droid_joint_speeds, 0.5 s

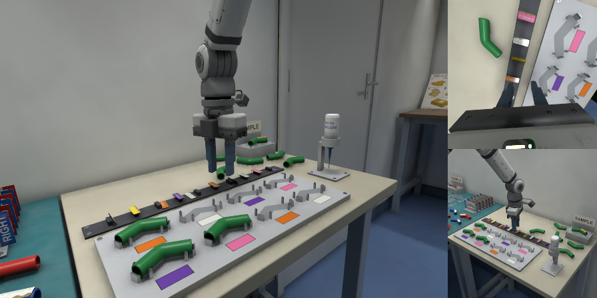R joints -5 40 104 1 36 62, 591 48 61, -1 1 -100, -84 -54 0, 36. Torso joints 510. Camera 113 238 235, 89 -37 -25, -39 -92 -4

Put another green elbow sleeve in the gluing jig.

[0.14, 0.41, -0.78, -0.01, 0.37, -0.54, 0.67, 0.000]
